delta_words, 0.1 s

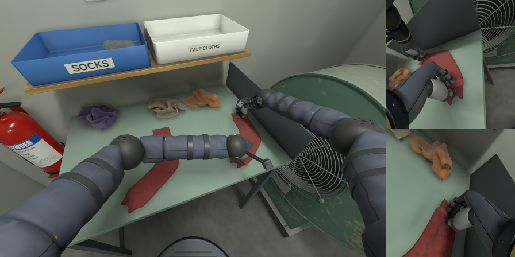R 250 584 602, 0 100 0, -27 0 96, 10, tips 15 33 125, 21 60 125, 4 56 125, -12 52 122, -28 59 110. L 203 584 346, 0 100 0, -61 0 -79, 7, tips 15 -35 124, 21 -58 125, 4 -57 125, -13 -51 122, -28 -53 109. Base. Head 0 49. Camera 1400, 0 75 66, 100 0 0

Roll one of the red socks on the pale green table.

R right 1 down 2 near 2 tipaway 0 close 8t500505500i500496500m500495500r500495500l500494500 L down 2 tipaway 0 close 7t500495500i500504500m500504500r500503500l501503500 B500500500 E501499
